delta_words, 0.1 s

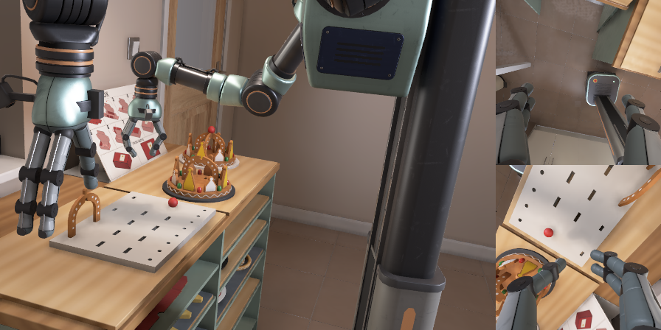R -251 388 1327, -1 100 -1, -93 -1 -36, 36, tips 0 -27 146, 12 26 147, -12 26 147. L -193 230 557, 0 100 0, 9 0 100, 126, tips 0 75 145, 12 -74 147, -12 -74 147. Base. Camera 573, 3 29 96, 100 -10 0

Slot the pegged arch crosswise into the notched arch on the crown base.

R left 25 near 45 cw 10 open 1t500500500i500501500m500500500 L right 0 tipaway 0 B500500500
